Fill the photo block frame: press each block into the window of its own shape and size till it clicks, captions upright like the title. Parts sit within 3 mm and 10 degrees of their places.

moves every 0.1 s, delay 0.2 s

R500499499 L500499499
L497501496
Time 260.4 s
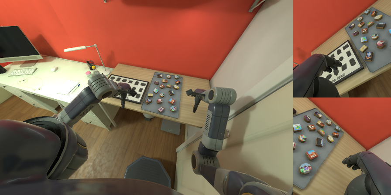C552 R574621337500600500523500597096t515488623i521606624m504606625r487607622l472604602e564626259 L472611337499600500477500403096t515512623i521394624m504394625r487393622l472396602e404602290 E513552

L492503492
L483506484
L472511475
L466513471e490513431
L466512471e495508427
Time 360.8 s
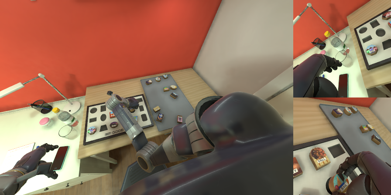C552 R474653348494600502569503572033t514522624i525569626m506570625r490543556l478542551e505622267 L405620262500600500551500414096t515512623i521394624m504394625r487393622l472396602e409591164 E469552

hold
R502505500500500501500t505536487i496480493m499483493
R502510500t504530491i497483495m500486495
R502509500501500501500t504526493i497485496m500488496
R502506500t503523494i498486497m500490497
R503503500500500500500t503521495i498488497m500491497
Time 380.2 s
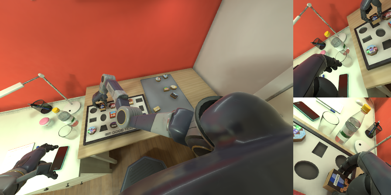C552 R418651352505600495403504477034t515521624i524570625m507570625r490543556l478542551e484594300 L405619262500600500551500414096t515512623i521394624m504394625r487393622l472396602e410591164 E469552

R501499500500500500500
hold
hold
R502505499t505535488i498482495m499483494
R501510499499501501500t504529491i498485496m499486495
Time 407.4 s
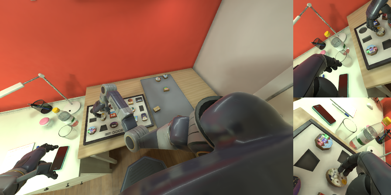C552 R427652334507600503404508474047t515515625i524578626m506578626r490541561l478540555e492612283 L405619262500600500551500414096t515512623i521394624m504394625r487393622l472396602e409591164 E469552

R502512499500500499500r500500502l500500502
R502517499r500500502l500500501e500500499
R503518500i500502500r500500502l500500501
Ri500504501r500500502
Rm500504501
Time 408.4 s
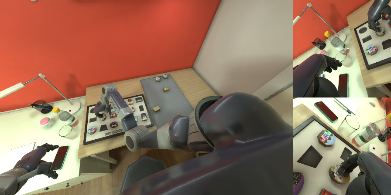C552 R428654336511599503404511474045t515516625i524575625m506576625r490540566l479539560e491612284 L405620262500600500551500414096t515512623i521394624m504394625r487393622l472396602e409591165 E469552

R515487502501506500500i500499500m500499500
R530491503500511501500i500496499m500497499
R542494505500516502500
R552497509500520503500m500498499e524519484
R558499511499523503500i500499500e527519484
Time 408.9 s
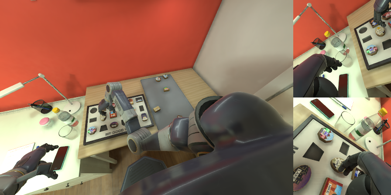C552 R439649337512599502402512487048t515516625i524579626m506579626r490540566l479539560e495615281 L405619262500600500551500414096t515512623i521394624m504394625r487393622l472396602e410591164 E469552

R560500510499524503500e530519485
R560500510500524502500
R560500510501524502500
R560500510501524502500
R561501510501523503500
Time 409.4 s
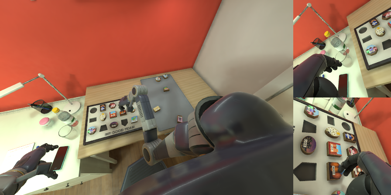C552 R470648342505600498405506531047t515516625i524577625m506578625r490540566l479539560e511625272 L405619262500600500551500414096t515512623i521394624m504394625r487393622l472396602e409591164 E469552

R560501509501523503500
R560502509502524502500
R559503509502524502500
R553506509502521502500e567494490
R545509507502517501500e554490488
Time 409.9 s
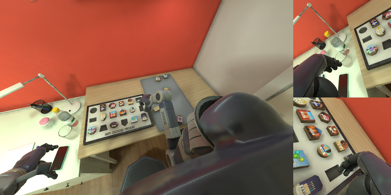C552 R503649348500600500429500570047t515516625i524577625m506578625r490540566l479539560e538631266 L405619262500600500551500414096t515512623i521394624m504394625r487393622l472396602e409591164 E469552

R531511504501512500500e534490489
R517511502501507500500e518493492
R507507501500503500500e508497495
R503502499500501500500e502500499
Re500500499
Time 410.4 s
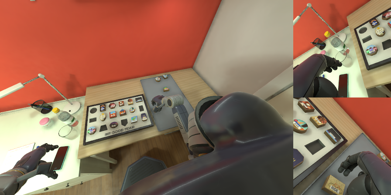C552 R520654351498600502448497585047t515516625i524577625m506578625r490540566l479539560e563627260 L405620262500600500551500414096t515512623i521394624m504394625r487393622l472396602e409591164 E469552

hold
R500499500
hold
R500502500t500504500i500496500m500496500
R500511499t500505500i500495500m500495500
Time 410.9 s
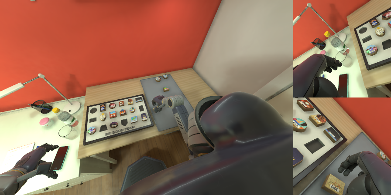C552 R521654351498600503448497586047t515516625i524577625m506578625r490540566l479539560e563627260 L405620262500600500551500414096t515512623i521394624m504394625r487393622l472396602e409591164 E469552

R500519499t500505500i500495500
R501514499t500505500i500495500m500495500
Rt500504500i500495500m500495500
Rt500504500i500495500m500495500
Rt500505500i500495500m500495500
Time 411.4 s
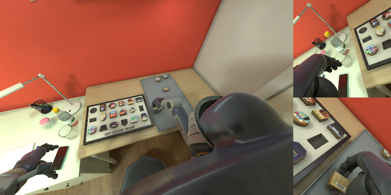C552 R521660351498600502448497586034t515522625i524571626m506571625r490540566l479539560e565626259 L405620262500600500551500414096t515512623i521394624m504394625r487393622l472396602e409591164 E469552

Rt499500500i500499500m500495500
R501498500t500509498i500496499m500497499
R501489500t502526492i499488496m500490496r500500498l501501498
R499480499t504540483i498481493m499484492r500500497
R494478498t505542480i497479492m499481491l501500497
R487480497500501500500t505542481i496478492m499480491r500500497l500500497
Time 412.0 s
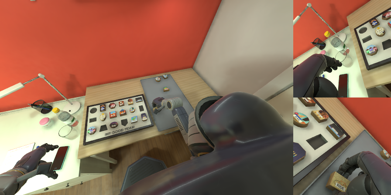C552 R521658351498600503448497586027t515525625i524567625m506567625r490540565l479539559e564627259 L405620262500600500551500414096t515512623i521394624m504394625r487393622l472396602e409591164 E469552

R474485494499502500500r500500497
R461491491499502500500r500500497l500500498
R451495490499503500500r500500497l501501498
R445497489499504501500
R442499488499504501500r500501497l500501498
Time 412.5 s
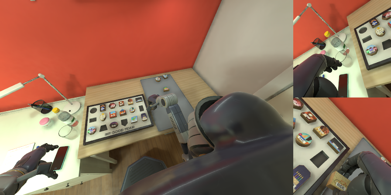C552 R509649349498600502450498587026t515526624i522567625m505567625r490540561l479540555e556630263 L405620262500600500551500414096t515512623i521394624m504394625r487393622l472396602e409591164 E469552

R442500488499504500500
R443499488499504500500
R443499488499503501500r499501499l500501498e455497499
R444499488499503501500
R443499487499504501500
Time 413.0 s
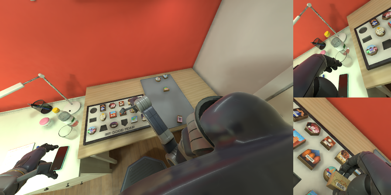C552 R480649343498600500457499590026t515526624i522567625m505567625r490541557l479541552e537631267 L405620262500600500551500414096t515512623i521394624m504394625r487393622l472396602e409591164 E469552

R443499488499504501500r500501499
R444499488499504501500
R444499489499504501500
R443499489500503501500
R444500489500504501500
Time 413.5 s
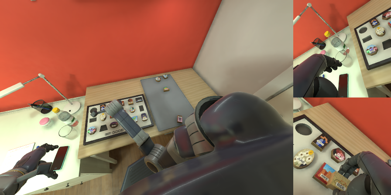C552 R445648336497600497464501593026t515526624i522567625m505567625r490542556l478542551e512625265 L405620262500600500551500414096t515512623i521394624m504394625r487393622l472396602e409591164 E469552

R445501489499504501500
R451504489499503501500
R459506491499503501500e473476505
R473508494e481482504
R485507497500501501500
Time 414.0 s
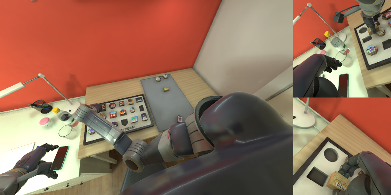C552 R414649329496600496471503596026t515526624i522567625m505567625r490542556l478542551e491612267 L405620262500600500551500414096t515512623i521394624m504394625r487393622l472396602e409591164 E469552

R495504499
hold
hold
hold
R501506499499499501500t504538483i499479493m500482492r500501500
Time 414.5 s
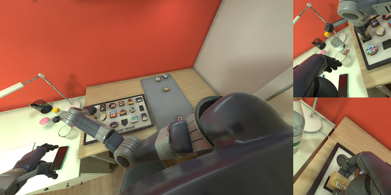C552 R405652328495600496473503596026t515526624i522567625m505567625r490542556l478542551e485607269 L405619262500600500551500414096t515512623i521394624m504394625r487393622l472396602e409591164 E469552

R500512499499498501500t502532488i500483495m501485494
R501511500t501527491i500486496m501487495
R502507500t501523493i499488497m500489496
R503503501t501521494i498489497m499490496
R503501502t502520494i498490497
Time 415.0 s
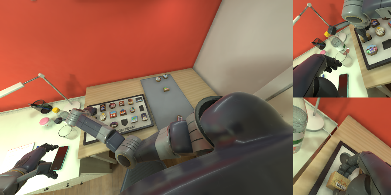C552 R404656328494600494471504596026t514526624i524567625m507567625r490543556l478542551e486607269 L405619262500600500551500414096t515512623i521394624m504394625r487393622l472396602e409591164 E469552

R502501502502500499500t502519495i498491498m500491497
R502501501504500498500t502518495
R501501500505500498500t502518495i499492498m500492497
R500502499504500498500t502517496
R500500499503500499500t501517496m499493498
